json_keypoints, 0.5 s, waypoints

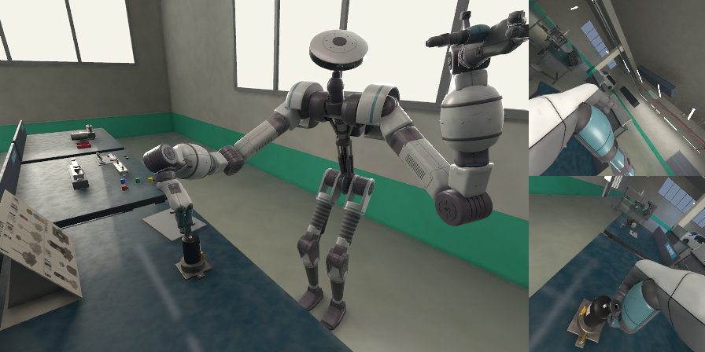R 857 -119 169, -1 0 -100, 25 97 0, 14, tips 21 33 153, 23 80 155, 9 55 79. L 557 523 741, 94 -35 -2, -35 -93 -13, 119, tips 21 13 152, 30 -130 154, 6 -130 154. Base. Camera 1276 626 667, -69 -63 -35, -67 74 0
{"right": {"points": [858.3, -118.7, 289.3, 853.1, -135.3, 169.4, 861.7, -102.5, 169.3], "thumb": [21.0, 33.2, 153.5], "index": [23.1, 79.8, 154.8], "middle": [9.1, 55.2, 79.1]}, "left": {"points": [444.2, 564.6, 743.7, 532.6, 458.4, 731.9, 580.8, 587.6, 749.9], "thumb": [21.4, 13.5, 151.9], "index": [29.9, -129.6, 153.6], "middle": [5.8, -130.1, 154.5]}, "base": [0.0, 0.0, 0.000]}

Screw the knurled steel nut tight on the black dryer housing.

{"right": {"points": [846.4, -108.4, 278.1, 841.8, -118.5, 158.2, 846.9, -99.1, 158.0], "thumb": [22.7, 44.3, 151.2], "index": [24.2, 68.5, 151.9], "middle": [9.1, 55.3, 79.1]}, "left": {"points": [444.0, 564.5, 743.7, 532.4, 458.3, 731.9, 580.6, 587.5, 749.8]}, "base": [-0.1, 0.2, 0.000]}
